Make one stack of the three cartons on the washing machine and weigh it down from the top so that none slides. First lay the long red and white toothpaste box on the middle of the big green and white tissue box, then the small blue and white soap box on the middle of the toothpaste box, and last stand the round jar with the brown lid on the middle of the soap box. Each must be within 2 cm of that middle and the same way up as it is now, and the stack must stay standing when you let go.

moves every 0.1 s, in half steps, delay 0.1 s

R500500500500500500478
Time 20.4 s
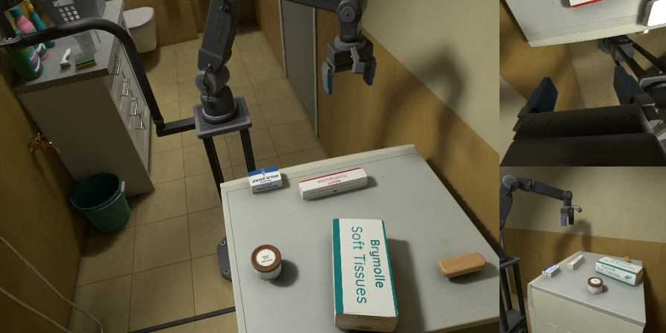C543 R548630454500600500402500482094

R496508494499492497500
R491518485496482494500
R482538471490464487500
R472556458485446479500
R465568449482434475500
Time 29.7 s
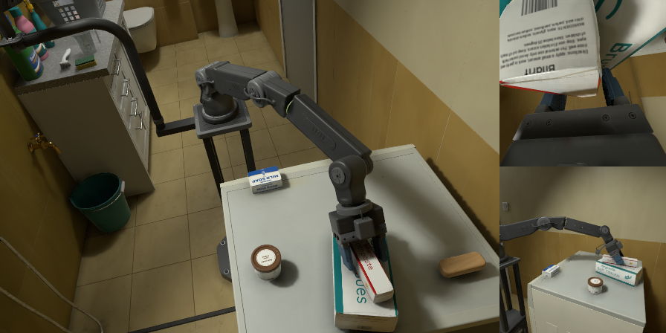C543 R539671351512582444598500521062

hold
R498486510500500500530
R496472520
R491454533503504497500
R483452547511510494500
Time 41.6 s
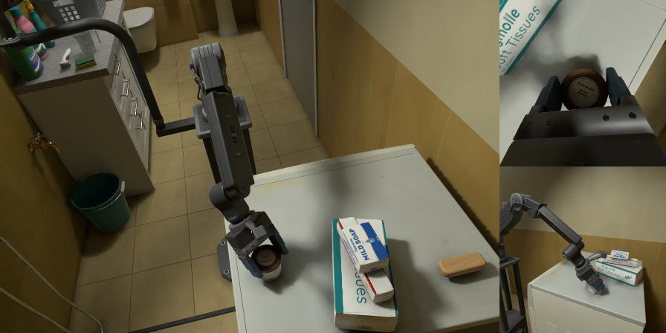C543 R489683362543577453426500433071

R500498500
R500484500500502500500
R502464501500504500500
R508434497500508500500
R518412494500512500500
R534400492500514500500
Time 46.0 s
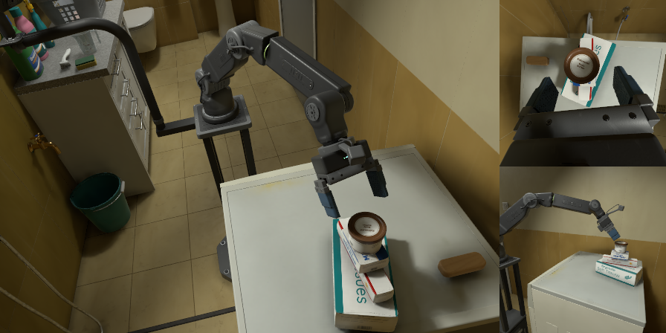C543 R534635363524576440407500462092

R463456569
R472468551
R481478535
R490492518
hold
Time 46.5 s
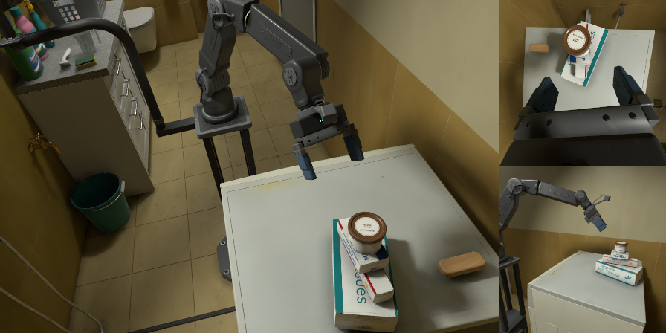C543 R526626377524576440407500462092

R500500500
hold
hold
hold
hold
hold
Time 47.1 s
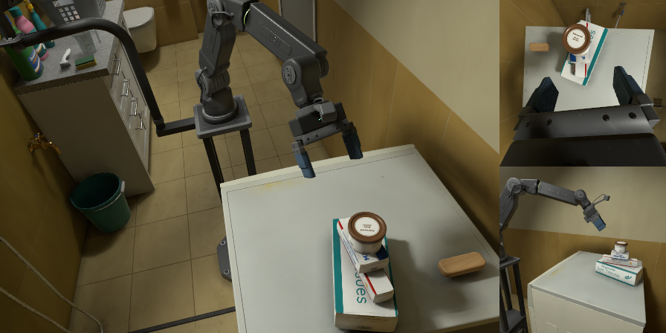C543 R526625377524577440407500462092

hold
hold
hold
hold
hold
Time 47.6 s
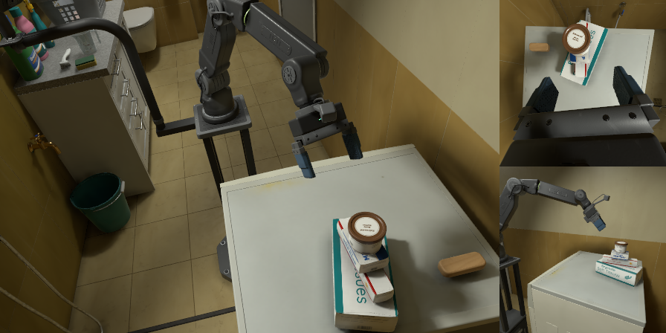C543 R526625377524577440407500462092

done
